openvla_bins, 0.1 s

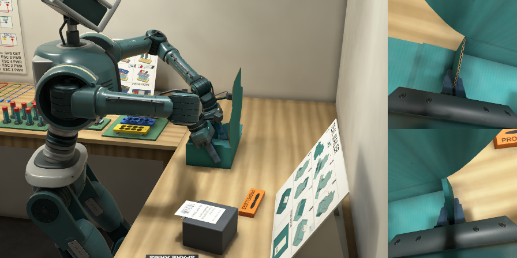R 78 98 1696, 49 84 24, -20 38 -90, 9. L 114 27 1916, 42 87 27, -19 38 -91, 3. Base. Camera 779, 0 -92 -38

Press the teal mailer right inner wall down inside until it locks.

128 132 130 128 128 128 16 128 128 128 128 128 128 1 128 128 128
